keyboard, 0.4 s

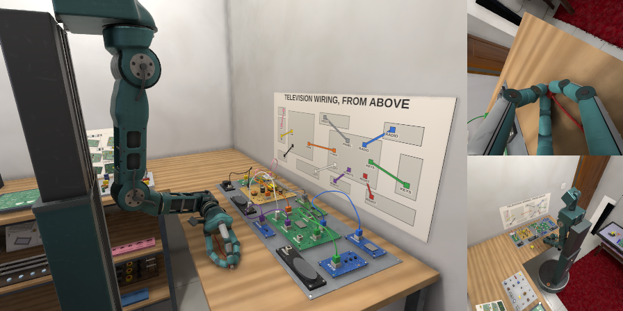R -34 475 576, 32 57 -76, -22 82 53, 8, tips 0 -6 152, 14 8 152, -13 8 153. Base. Camera 1294, -1 28 96, 100 5 0

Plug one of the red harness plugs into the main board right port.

> z20 thumb 0 21 -14 index -31 -17 -27 middle 31 -18 -28
